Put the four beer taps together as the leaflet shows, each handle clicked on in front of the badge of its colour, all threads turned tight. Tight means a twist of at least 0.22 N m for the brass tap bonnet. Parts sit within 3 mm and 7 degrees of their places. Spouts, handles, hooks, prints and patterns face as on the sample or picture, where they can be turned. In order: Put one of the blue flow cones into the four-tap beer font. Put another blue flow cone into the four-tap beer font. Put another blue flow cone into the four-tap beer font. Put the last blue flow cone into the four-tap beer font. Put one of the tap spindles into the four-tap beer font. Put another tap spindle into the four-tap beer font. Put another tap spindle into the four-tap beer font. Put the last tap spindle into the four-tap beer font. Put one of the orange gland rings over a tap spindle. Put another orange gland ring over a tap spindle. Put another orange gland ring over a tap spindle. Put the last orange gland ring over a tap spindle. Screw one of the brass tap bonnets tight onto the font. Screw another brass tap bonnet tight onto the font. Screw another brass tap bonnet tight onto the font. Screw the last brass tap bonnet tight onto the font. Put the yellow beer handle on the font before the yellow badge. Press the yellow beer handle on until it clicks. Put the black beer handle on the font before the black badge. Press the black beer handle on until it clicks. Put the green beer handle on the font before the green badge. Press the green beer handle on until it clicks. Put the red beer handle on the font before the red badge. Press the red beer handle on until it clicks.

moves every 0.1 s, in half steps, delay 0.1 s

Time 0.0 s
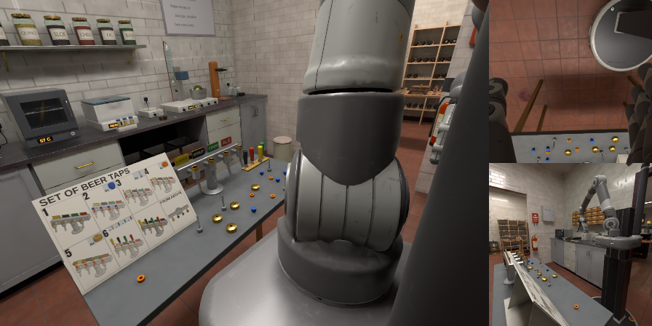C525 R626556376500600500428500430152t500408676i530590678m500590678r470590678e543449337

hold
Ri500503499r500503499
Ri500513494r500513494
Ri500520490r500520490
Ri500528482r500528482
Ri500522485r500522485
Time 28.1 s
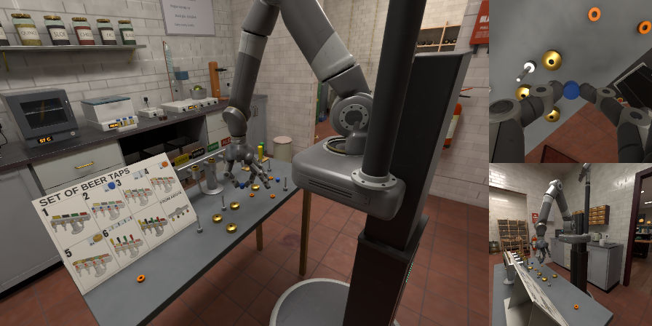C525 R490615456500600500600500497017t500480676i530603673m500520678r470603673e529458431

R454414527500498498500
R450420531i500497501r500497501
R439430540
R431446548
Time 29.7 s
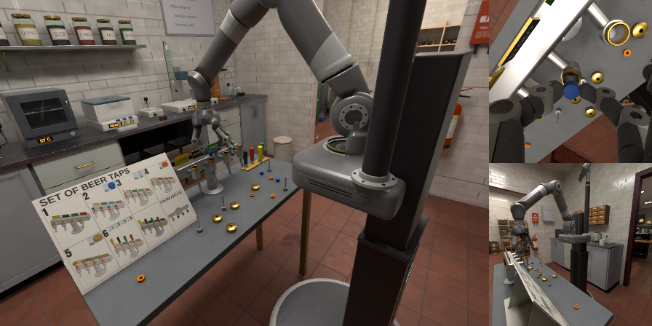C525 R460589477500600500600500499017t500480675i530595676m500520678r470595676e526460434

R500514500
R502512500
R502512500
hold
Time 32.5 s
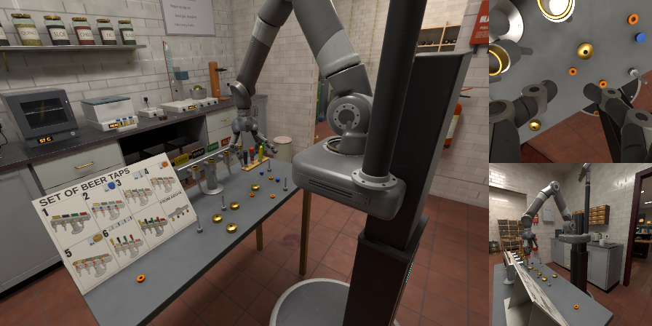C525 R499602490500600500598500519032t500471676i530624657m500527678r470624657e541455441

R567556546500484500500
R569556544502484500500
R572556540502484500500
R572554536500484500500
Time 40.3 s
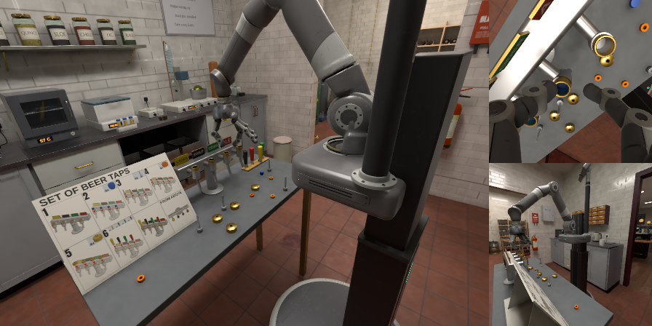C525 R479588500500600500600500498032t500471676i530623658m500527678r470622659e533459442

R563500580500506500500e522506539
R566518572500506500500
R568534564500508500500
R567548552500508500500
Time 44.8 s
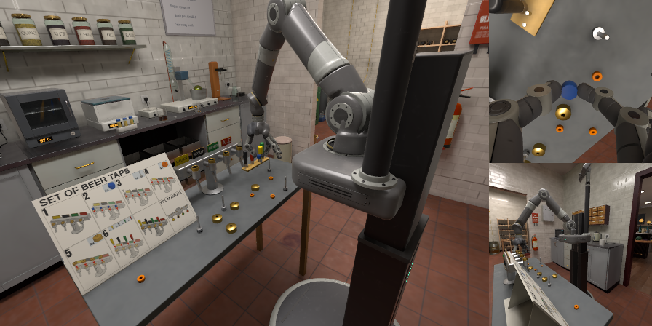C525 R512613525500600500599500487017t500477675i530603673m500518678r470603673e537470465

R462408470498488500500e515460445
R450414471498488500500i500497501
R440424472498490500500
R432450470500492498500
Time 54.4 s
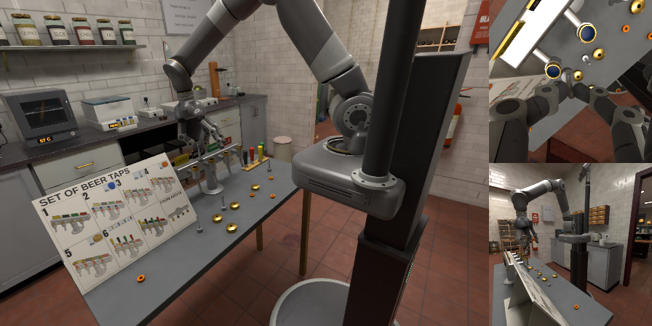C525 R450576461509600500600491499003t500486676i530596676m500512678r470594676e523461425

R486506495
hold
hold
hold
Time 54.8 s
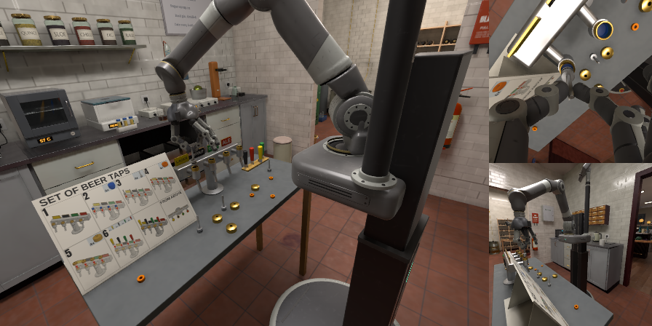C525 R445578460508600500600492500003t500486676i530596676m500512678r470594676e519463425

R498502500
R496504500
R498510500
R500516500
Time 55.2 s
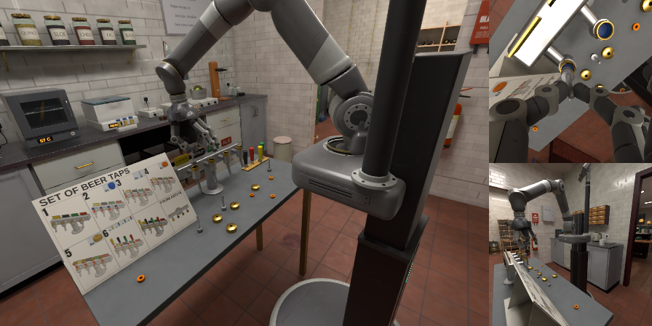C525 R445578460508600500600492500003t500486676i530596676m500512678r470594676e519463425

R502518500
R502516502
hold
R500506500
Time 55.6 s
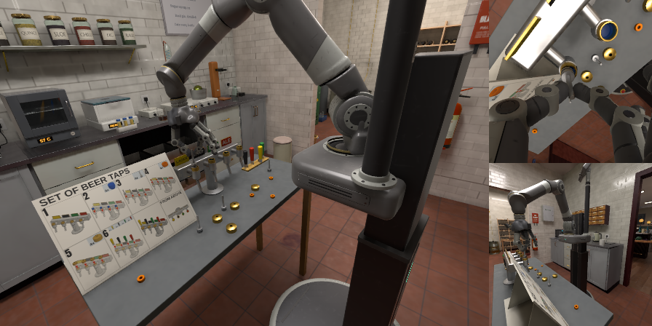C525 R445581460508600500600492500003t500487675i530596676m500513678r470594676e518464425

hold
hold
R500494500
R500484500
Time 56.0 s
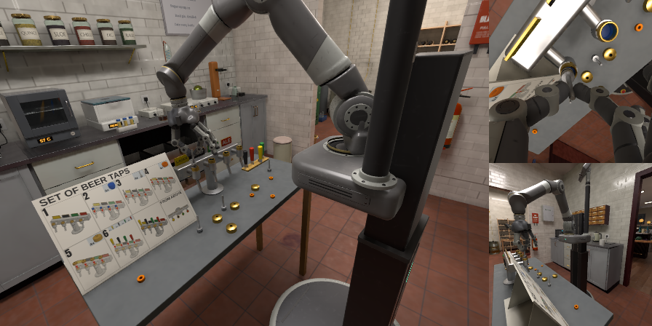C525 R445581460508600500600492500002t500487675i530596676m500513678r470594676e518464425

R500482500
R502484500
Rt500506498i500499501m500488495
R500496500
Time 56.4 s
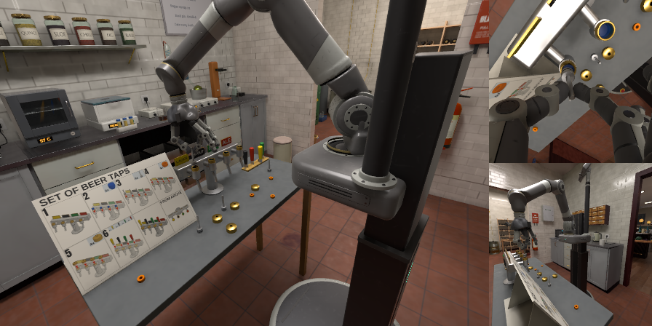C525 R445578460508600500600492500003t500487675i530596676m500513678r470594676e519463425

hold
hold
R500500502
R500504502
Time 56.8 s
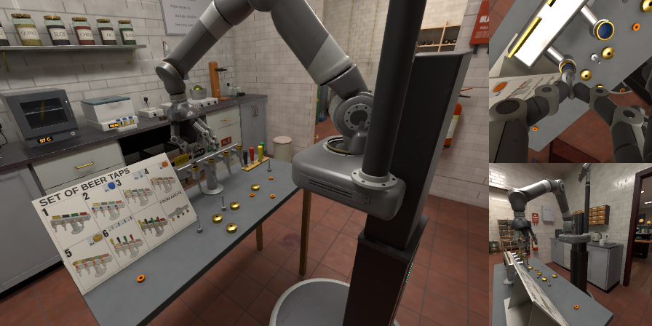C525 R445578460508600500600492500003t500486676i530595677m500512678r470594676e519463425

R500510502
R500516500
R500518500
R500516500
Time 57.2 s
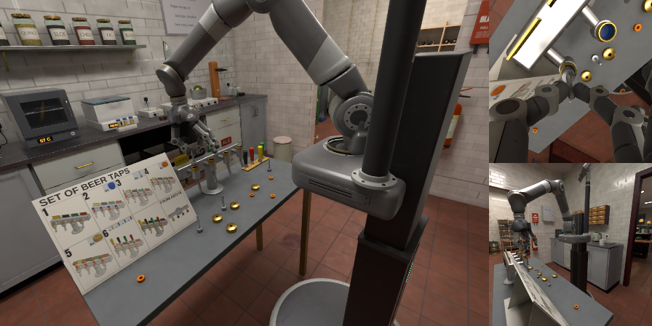C525 R445581460508600500600492500003t500486676i530595677m500512678r470594676e518464425

hold
hold
hold
hold
R500512500t500505498m500491496e500502508
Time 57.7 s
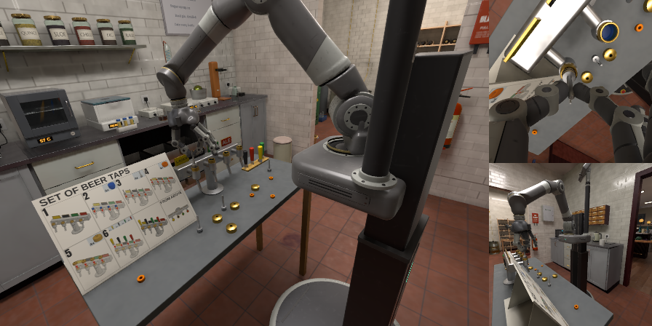C525 R445582460508600500600492500003t500486676i530595677m500512678r470594676e517464425

R500522500t500502500m500497499
R502522502t500499500m500501500
R500516500t500498500m500502500
R500508500t500497500m500503500
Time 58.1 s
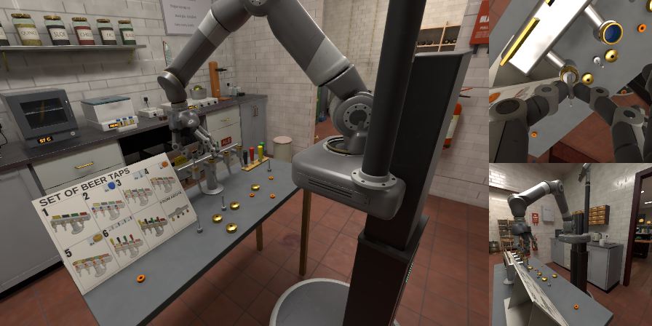C525 R445586460508600500600492500005t500485676i530595677m500513678r470594676e516465427

Rt500495500m500504500
Rt500494500i500514492m500505500r500514493
Ri500517491m500504500r500517491
Ri500517490r500521488
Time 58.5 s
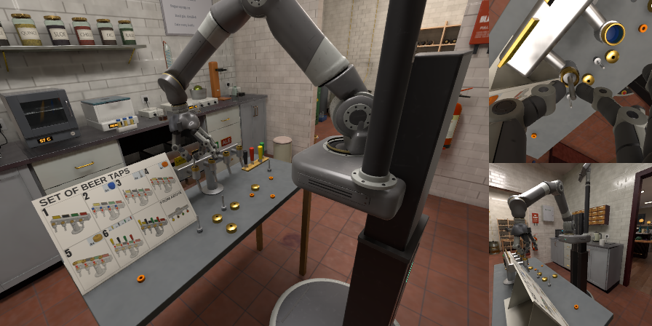C525 R445587460508600500600492500013t500481676i530597676m500517678r470596675e516466427

R502498498t500498500i500516489r500515490
R505482488r500512491
R509472477i500510491r500509493
R519492451
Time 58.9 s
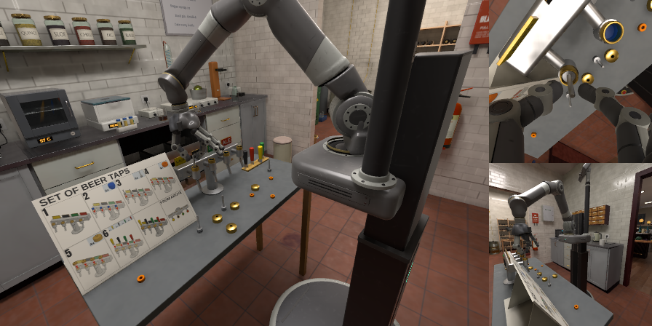C525 R445585459508600500600492500018t500478676i530619662m500520678r470618662e517465426

R524522429i500504496r500504497
R521544423
R514556427i500505496
R508566432i500505496
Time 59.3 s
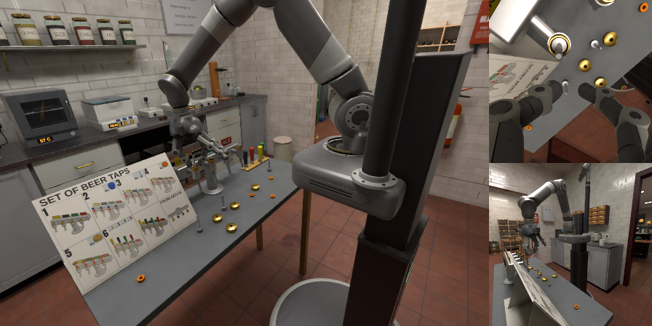C525 R449589446508600500600492500019t500478676i530620661m500520678r470625657e520462420

R500570436i500505496
R498570440i500502498
R500570442
R503562448
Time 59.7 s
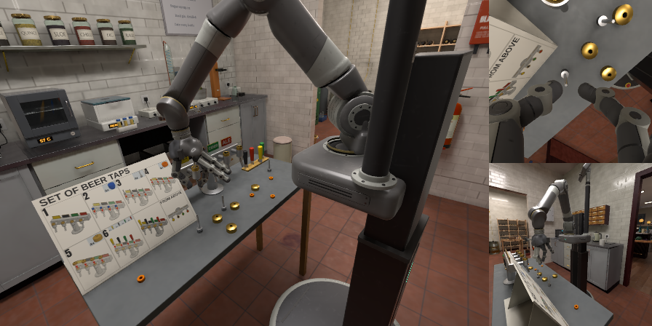C525 R450604431508600500600492499019t500478676i530624657m500520678r470625657e513466415

R505554458
R504542474
R501528486e487514483
R500514494e493508486
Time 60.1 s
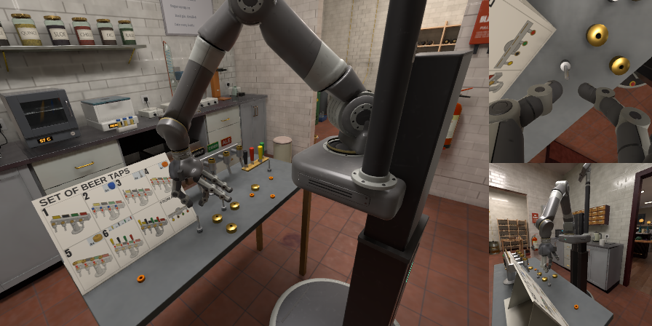C525 R450616422508600500600492499019t500478676i530625657m500520678r470625657e507472411

hold
hold
hold
R500520500e488512493
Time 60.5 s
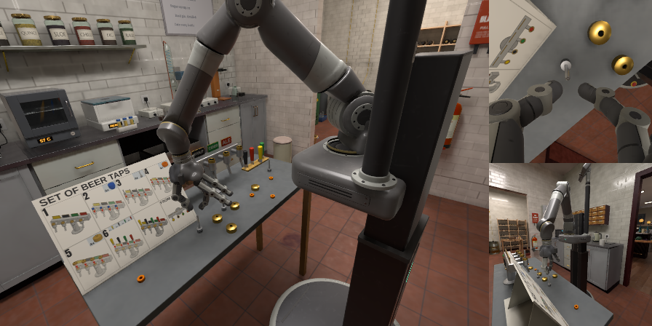C525 R451618421508600500600492500019t500478676i530625657m500520678r470625657e506473409

R500542500e477526485
R500548502e475530488
R500542502
R500532502
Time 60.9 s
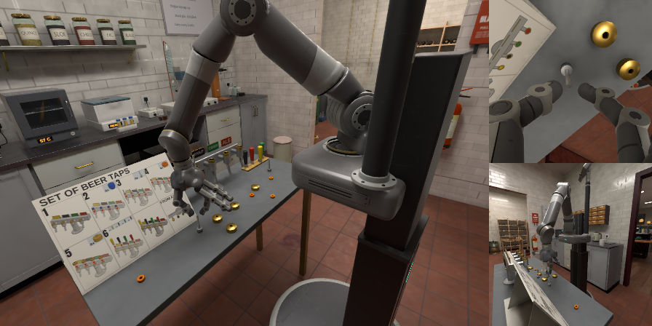C525 R450625421508600500600492500019t500478676i530625657m500520678r470625657e502477407

R502524500
R500512498
hold
hold
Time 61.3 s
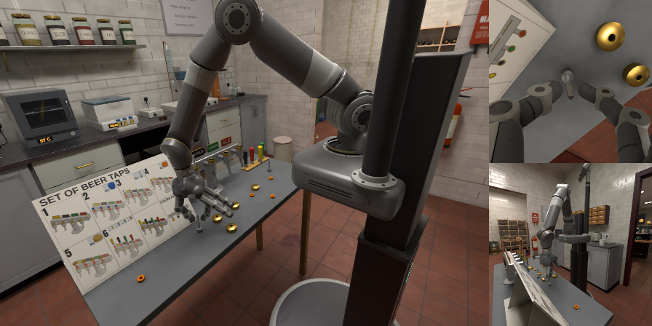C525 R450631421508600500600492500019t500478676i530625657m500520678r470625657e500481408

hold
Rt500505500m500495500
hold
Rt500505500m500495500
Rt500505500m500494500
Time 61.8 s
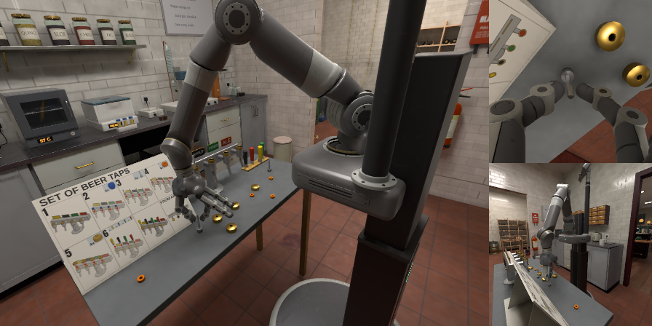C525 R450631421508600500600492500012t500481676i530625657m500516678r470625657e500481408

Rt500505500m500495500
Rt500505500m500494500
Rt500501499m500498499
Rt500503498i500497502m500493497r500498501
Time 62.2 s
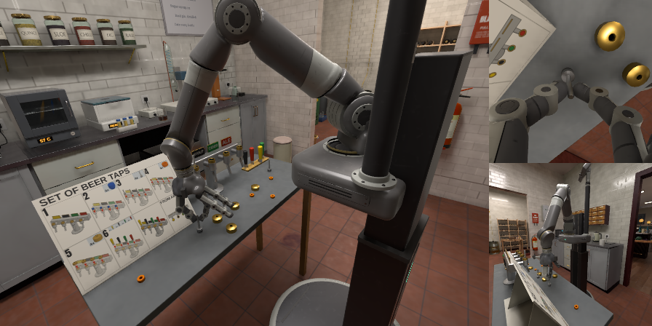C525 R450631421508600500600492500005t500485676i530625657m500513679r470625657e500481408

Rt500506497i500493506m500489495r500494505
Rt500508497i500493506m500488495r500493506
R500498502t500508497i500492506m500488495r500492506
R500486502i500492506r500492506
R502470506i500492506r500492506
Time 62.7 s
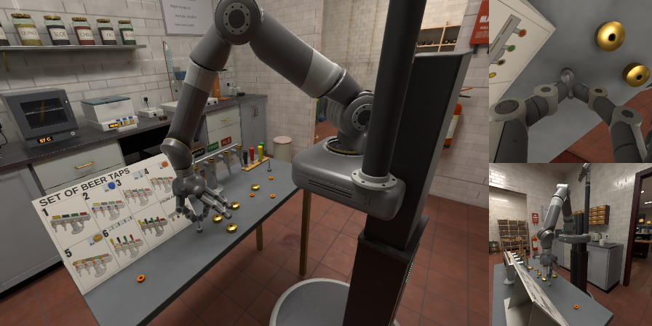C525 R450631421508600500600492500003t500485676i530618663m500511678r470618663e500481408

R507446516i500492505r500492505
R510424533i500492505r500492505
R513416549i500492505r500492505
R517416557i500492505r500492505
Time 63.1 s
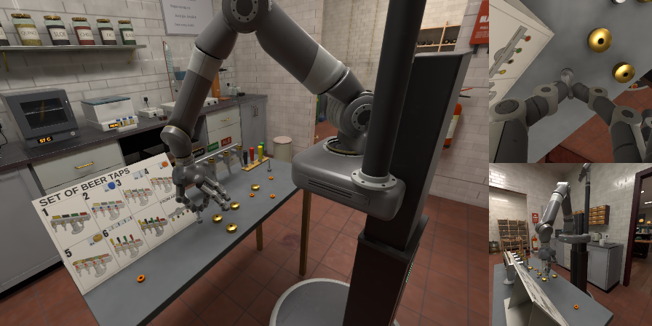C525 R452620425508600500600492500003t500485676i530607670m500511678r470608670e506473409

R518418561i500492504r500492505
R518418563
R518418563
R518420565i500496501r500499500
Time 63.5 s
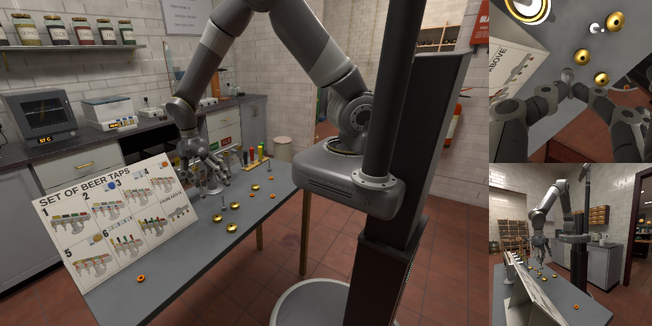C525 R456601438508600500600492500003t500485676i530598675m500511678r470599675e517464414

R516422567
R512426573
R509438583500502498500r500498501
R505454588
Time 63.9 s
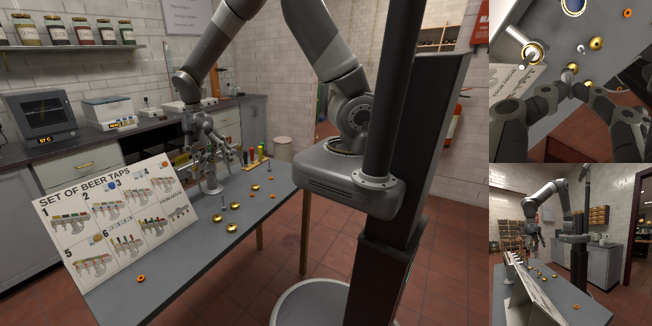C525 R459583453508600500600492500003t500485676i530594676m500511678r470598675e526458418

R501472588
R499486578
R499500556e488510529
R498510534
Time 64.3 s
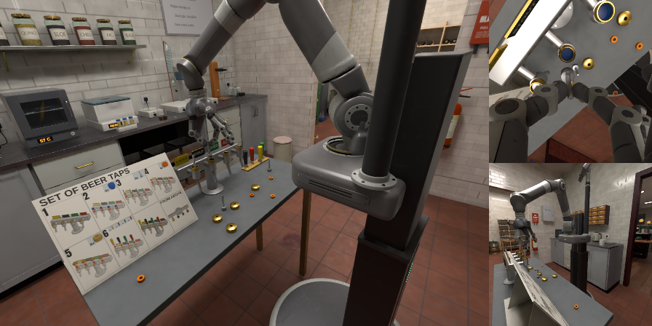C525 R460576472508600499600492499003t500485676i530594676m500511678r470596676e525459424

R499508516
hold
hold
hold
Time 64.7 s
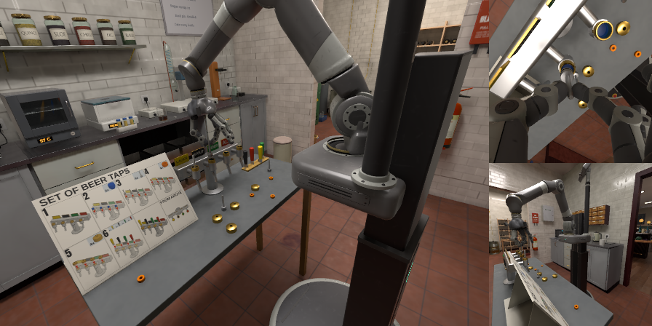C525 R459578477509600500600491499003t500485676i530594676m500511678r470596676e524460428

R502510500
R500520500
R500520500
R500516500
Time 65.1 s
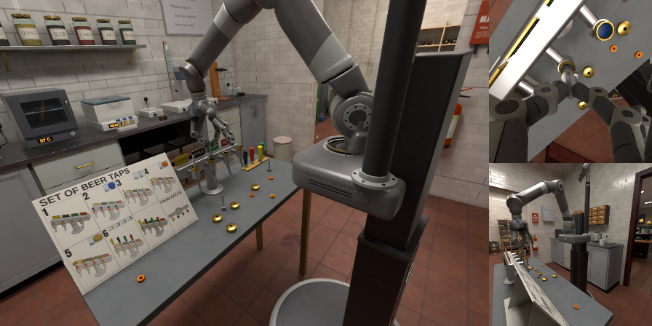C525 R460580477508600500600492499003t500485676i530594676m500511678r470596676e523461428

hold
hold
R500500498
hold
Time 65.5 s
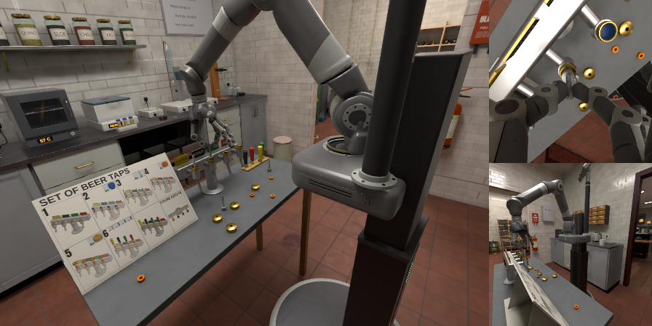C525 R459582477508600500600492499003t500485676i530594676m500511678r470596676e522461428

R500500500
hold
R502506500t500504499m500494498
R502518500t500500499m500499500
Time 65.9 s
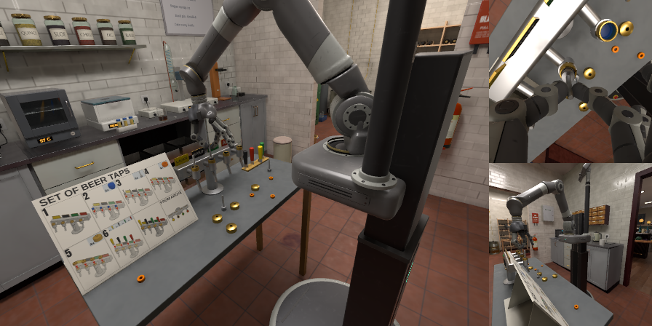C525 R459582477508600500600492499003t500485676i530594676m500511678r470596676e522462428

R500522500t500498500m500502500
R500518500t500497500m500503500
R500510500t500496500m500504499
Rt500494500i500509496m500507500r500508496
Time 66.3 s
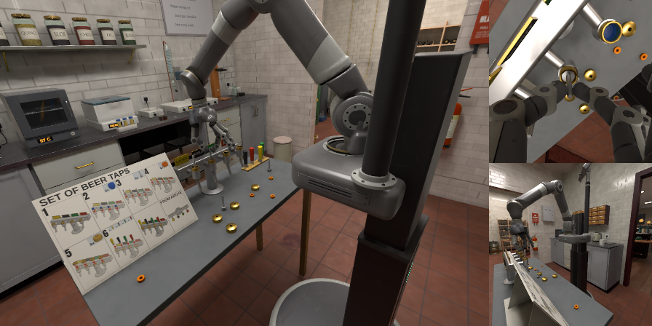C525 R460586477509600500600491499007t500483676i530594676m500513678r470596676e520463429

Rt500496500i500519490r500517490
R500500500t500497500i500518490m500504500r500521487
Ri500516490r500519487
R502488496i500513491r500513490
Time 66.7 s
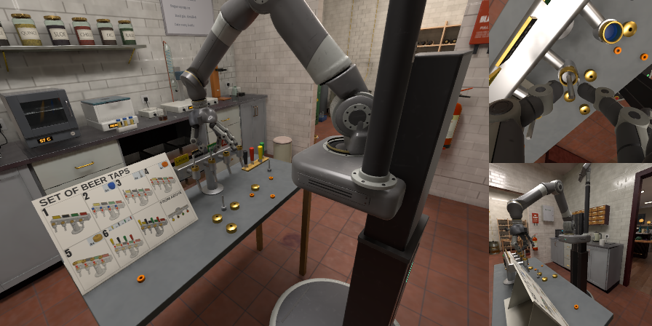C525 R460587477508600500600492499018t500479676i530609668m500520678r470610668e520463429

R505466490i500511492r500508493
R516472475500504502500i500507494
R531508452500508500500
R540542442500516500500
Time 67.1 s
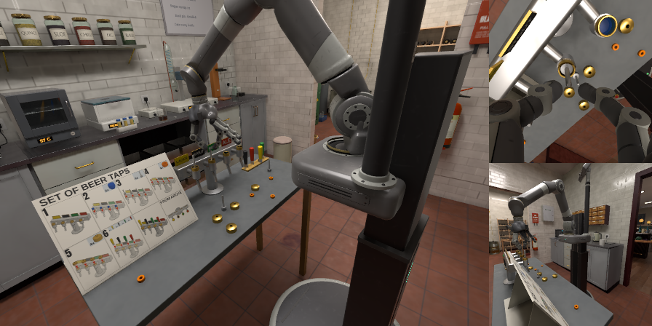C525 R461582474508600500600492498019t500478676i530623658m500520678r470623658e524460426

R533558450500526500500i500504496r500501499
R528562460500534500500
R526566464500534500500i500505496
R524570465500534500500i500505496
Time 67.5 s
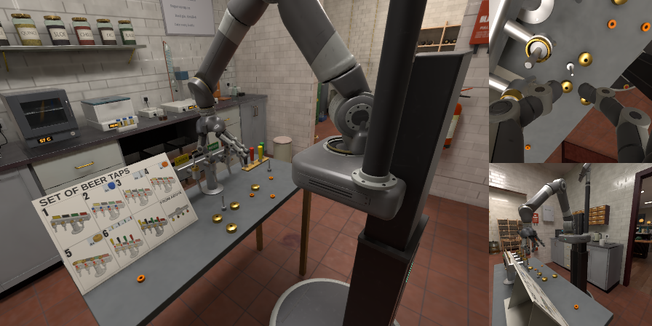C525 R469594463507600498597492479019t500478676i530621660m500520678r470624657e524459422

R520572467500534500500i500503497
R510570473500530500500
R497568478500524500500
R493556486500516500500e457534489
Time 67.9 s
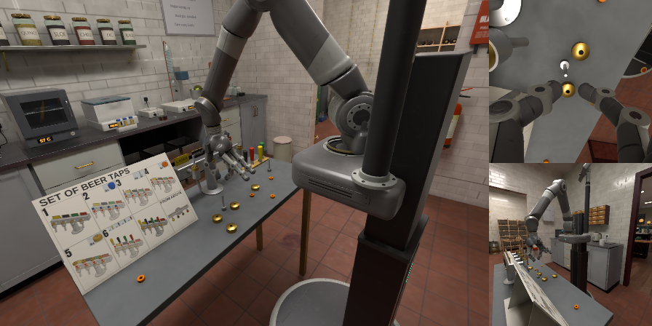C525 R472610456507600497589492455019t500478676i530623658m500520678r470625657e517464421

R492540494e467528488
R494524496e480518493
Ri500504496e492508498
hold
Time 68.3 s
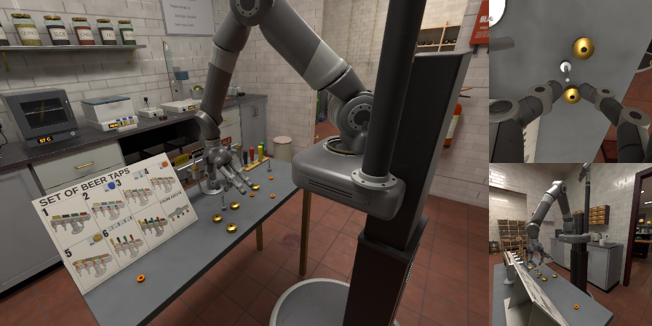C525 R471619453507600496585492449019t500478676i530622659m500520678r470625657e510470419

hold
hold
R500520500
R500538500
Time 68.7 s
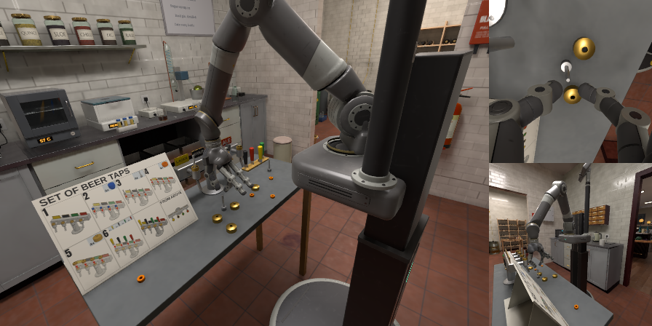C525 R471619453507600496586492449019t500478676i530622659m500520678r470625657e510470419

R500542500
R498536500
R500530500
R500522500
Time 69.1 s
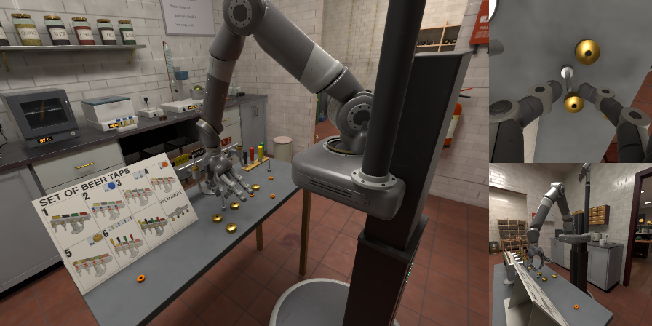C525 R471628453507600496586492449019t500478676i530622659m500520678r470625657e505475421

R502512500
hold
hold
hold
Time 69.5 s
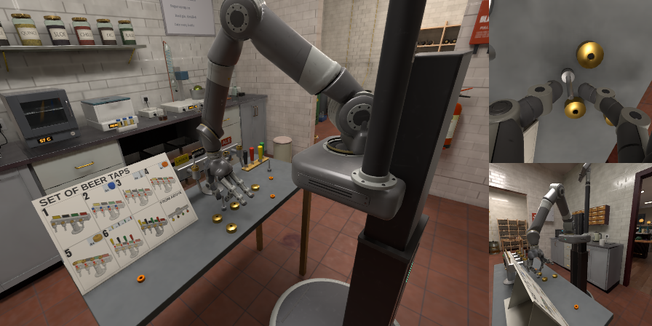C525 R471631453507600496586492449019t500478676i530622659m500520678r470625657e503477422

Rt500504500i500502498m500496500
Rt500505500m500495500
Rt500505500m500495500
Rt500505500i500503497m500495500
Rt500505500m500495500
